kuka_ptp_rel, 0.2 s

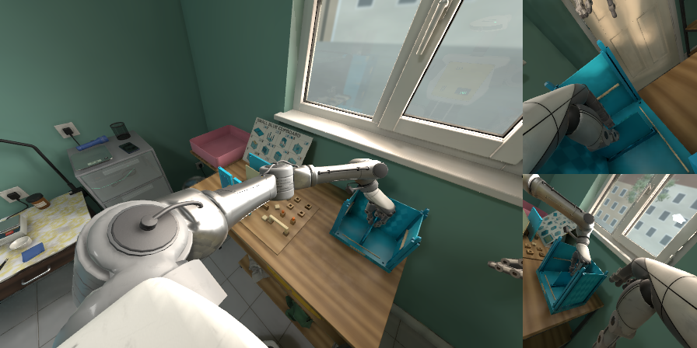R joints 10 65 -17 136 46 -44 24, 561 -266 262, 34 25 -91, 74 52 42, 104, tips 9 -10 133, 25 112 135, 6 113 135, -11 113 131. L joints 64 22 -51 59 96 -66 -57, 722 -5 109, -2 -10 -99, 4 99 -10, 0, tips 17 -43 134, 18 -58 135, 7 -48 68, -11 -47 60. Torso joints 751. Base. Head 42 39. Camera 120 55 701, 58 51 -64, 66 -75 0

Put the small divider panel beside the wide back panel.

L: SET_thumb({thumb_x -0.4, thumb_y 1.1, thumb_z -0.7})
L: SET_index({index_x -1.1, index_y -1.8, index_z 0.1})
